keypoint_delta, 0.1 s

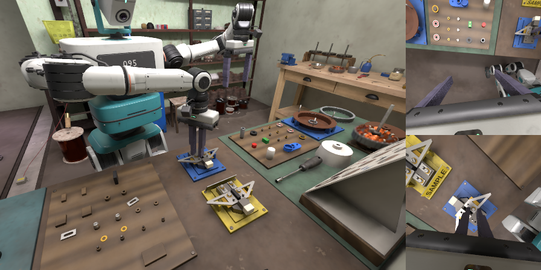R -11 402 542, 0 100 0, -88 0 48, 20. L 153 226 842, 0 100 0, -74 0 -68, 128. Base. Camera 444, 1 52 85, 100 -2 0

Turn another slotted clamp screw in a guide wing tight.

R500500500506500502493500500 L500500500 B500500500
